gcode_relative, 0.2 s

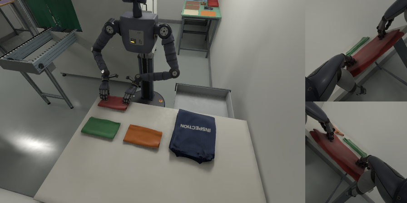R 473 -192 820, 44 13 -89, 85 25 46, 85, tips 15 -3 124, 21 97 125, 4 97 125, -12 98 122, -27 96 107. L 469 -6 819, 45 -11 -89, -86 21 -46, 85, tips 15 3 125, 21 -98 126, 4 -97 126, -13 -98 122, -27 -98 106. Base. Camera 1232 417 1767, -64 -16 -75, -24 97 -1

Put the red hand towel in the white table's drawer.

T1 G91 G1 X-1.0 Y0.4 Z-3.8 A1.2 B-5.2 C-0.2 S84.1
T2 G91 G1 X-1.8 Y-0.5 Z-3.3 A-1.3 B-4.9 C0.1 S83.3
T2 M100 (index) -0.1 1.1 0.1
